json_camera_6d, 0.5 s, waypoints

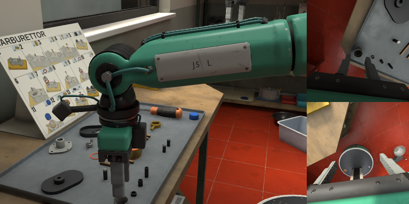R 335 -329 1326, -1 94 34, 60 -27 75, 110. L -57 144 575, 0 94 35, 9 -35 93, 37. Base. Camera 404, 1 -94 -34
{"right": {"position": [0.335, -0.329, 1.326], "rotation": [-0.798, -0.211, 0.564, 0.602, -0.272, 0.751], "gripper": 0.110}, "left": {"position": [-0.057, 0.144, 0.575], "rotation": [-0.996, -0.030, 0.079, 0.085, -0.348, 0.934], "gripper": 0.037}, "base": [0.000, 0.000, 0.000]}

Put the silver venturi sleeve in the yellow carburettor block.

{"right": {"position": [0.335, -0.329, 1.326], "rotation": [-0.798, -0.212, 0.564, 0.602, -0.271, 0.751], "gripper": 0.110}, "left": {"position": [-0.058, 0.171, 0.586], "rotation": [-0.997, -0.034, 0.074, 0.081, -0.340, 0.937], "gripper": 0.037}, "base": [0.000, 0.000, 0.000]}
